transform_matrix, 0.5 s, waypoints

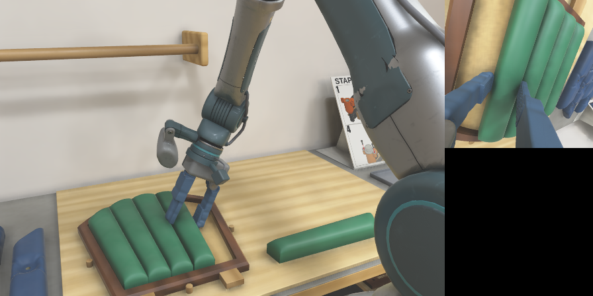R 486 266 51, -11 45 -89, -24 85 46, 47. Base. Camera -205 245 446, 94 -11 -34, -11 -99 0
matrix: -0.963 -0.243 -0.115 0.486 -0.268 0.852 0.449 0.266 -0.011 0.464 -0.886 0.051; gripper: 0.047
base: 0.000 0.000 0.000

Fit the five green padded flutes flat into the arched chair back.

matrix: -0.964 -0.237 -0.119 0.486 -0.265 0.853 0.450 0.266 -0.005 0.465 -0.885 0.051; gripper: 0.062
base: 0.000 0.000 -0.001
